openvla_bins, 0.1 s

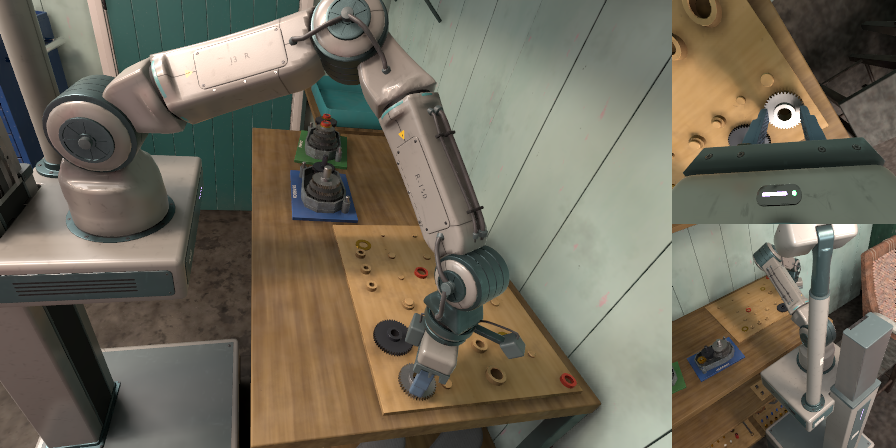R 137 245 599, -15 79 59, -36 52 -78, 45. Base. Camera 1341, 15 -79 -59

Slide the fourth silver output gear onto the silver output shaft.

128 128 128 128 128 128 11 128 128 128
